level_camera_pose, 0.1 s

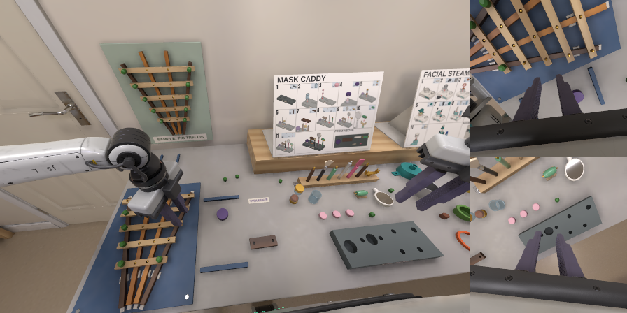R 430 345 195, 0 100 1, 86 0 -51, 30. L -162 448 203, 10 99 -3, 22 1 98, 30. Base. Head -7 45. Camera 543, 0 71 71, 100 0 0
R608586299500600501586500449030 L460612301510599497522501598030 B500500500 E500500

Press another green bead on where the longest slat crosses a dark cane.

L466612312508600498522500598030
